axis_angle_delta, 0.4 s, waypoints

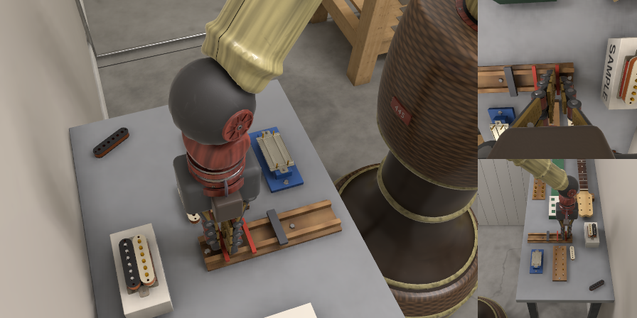R 649 164 38, 0 -1 -100, 100 -9 0, 8. Camera 751 464 644, -24 -55 -80, -92 40 0

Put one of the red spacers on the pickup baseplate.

position: 0.1 0.1 0.3; gripper: 0.0
